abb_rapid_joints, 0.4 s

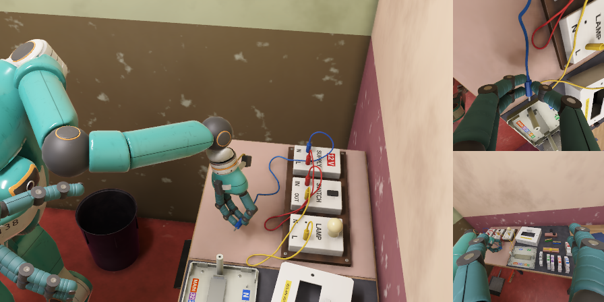R joints 71 73 1 124 79 -75 131, 499 -187 452, 78 53 -34, 50 -85 -17, 126, tips 0 -75 146, 12 74 147, -12 74 147. L joints 125 -19 124 100 -75 -72 109, 569 231 68, 29 -7 -96, 93 -21 29, 6, tips 0 12 144, 12 -11 146, -12 -11 146. Torso joints 444. Base. Camera 867 -481 998, -31 66 -68, 91 42 0
T_ROB_R: MoveAbsJ [71.4,72.7,1.1,124.2,79.4,-75.2,130.8], vmax, fine, tool0;
T_ROB_R: g_MoveTo 126.1;
T_ROB_R: Set_thumb [0.0,-74.9,145.6];
T_ROB_R: Set_index [11.5,73.6,146.7];
T_ROB_R: Set_middle [-11.5,73.6,146.7];
T_ROB_L: MoveAbsJ [125.0,-19.3,124.2,99.8,-74.7,-72.4,108.5], vmax, fine, tool0;
T_ROB_L: g_MoveTo 5.8;
T_ROB_L: Set_thumb [0.0,11.9,144.3];
T_ROB_L: Set_index [11.5,-10.9,146.4];
T_ROB_L: Set_middle [-11.5,-11.2,145.8];
Set_torso [444.1];
Set_base [0.0,0.0,0.0];

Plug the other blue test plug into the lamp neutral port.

T_ROB_L: MoveAbsJ [125.3,-16.9,124.4,105.6,-61.8,-75.4,84.5], vmax, fine, tool0;
T_ROB_L: g_MoveTo 0.0;
T_ROB_L: Set_thumb [0.0,4.5,141.1];
T_ROB_L: Set_index [11.5,-3.8,143.4];
T_ROB_L: Set_middle [-11.5,-5.0,143.1];
Set_base [0.2,0.1,0.0];
